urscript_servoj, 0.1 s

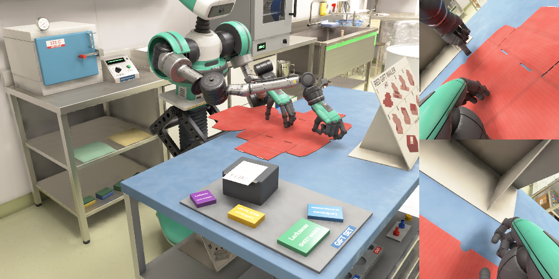R joints 80 8 -60 54 39 -73 40, 697 -35 874, -9 1 -100, 100 0 -9, 28, tips 16 17 107, 16 76 108, 6 44 75, -10 40 66, -21 39 60. L joints 33 5 -38 120 1 -104 31, 459 2 874, -3 0 -100, -99 16 3, 90, tips 15 6 124, 21 -100 125, 4 -100 125, -12 -100 122, -28 -100 105. Torso joints 211. Base. Camera 1266 -1240 1424, -64 66 -39, 73 68 -3
servoj([1.3967, 0.1391, -1.0539, 0.9448, 0.6744, -1.2795, 0.6987]) # right
rq_move(181) # right
set_thumb([0.016, 0.017, 0.107]) # right
set_index([0.016, 0.076, 0.108]) # right
set_middle([0.006, 0.044, 0.075]) # right
set_ring([-0.010, 0.040, 0.066]) # right
set_little([-0.021, 0.039, 0.060]) # right
servoj([0.5806, 0.0885, -0.6642, 2.0891, 0.0253, -1.8230, 0.5418]) # left
rq_move(15) # left
set_thumb([0.015, 0.006, 0.124]) # left
set_index([0.021, -0.100, 0.125]) # left
set_middle([0.004, -0.100, 0.125]) # left
set_ring([-0.012, -0.100, 0.122]) # left
set_little([-0.028, -0.100, 0.105]) # left
set_torso([0.211])
set_base([0.000, 0.000, 0.0000])

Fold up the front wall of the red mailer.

set_thumb([0.016, 0.018, 0.107]) # right
set_ring([-0.010, 0.040, 0.065]) # right
set_little([-0.021, 0.039, 0.059]) # right
servoj([0.5748, 0.0918, -0.6684, 2.0906, 0.0230, -1.8176, 0.5447]) # left
rq_move(14) # left
set_ring([-0.013, -0.100, 0.122]) # left
set_base([0.000, 0.000, 0.0001])
